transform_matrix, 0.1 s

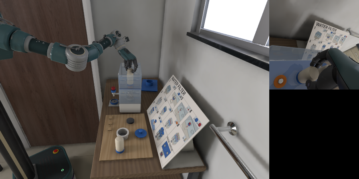R 669 -296 265, 0 0 -100, 31 -95 0, 36, tips 15 21 124, 24 71 126, 6 71 126, -9 40 59, -21 40 53. Base. Camera 138 -1043 628, 53 70 -49, 80 -60 0
matrix: 0.951 0.310 0.002 0.669 0.310 -0.951 -0.002 -0.296 0.001 0.003 -1.000 0.265; gripper: 0.036; thumb: 0.015 0.021 0.124; index: 0.024 0.071 0.126; middle: 0.006 0.071 0.126; ring: -0.009 0.040 0.059; little: -0.021 0.040 0.053
base: 0.000 0.000 0.000

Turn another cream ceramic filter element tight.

matrix: 0.712 0.702 0.002 0.669 0.702 -0.712 0.000 -0.297 0.001 0.001 -1.000 0.265; gripper: 0.038; thumb: 0.015 0.019 0.124; index: 0.024 0.072 0.125; middle: 0.006 0.073 0.126; little: -0.021 0.040 0.054
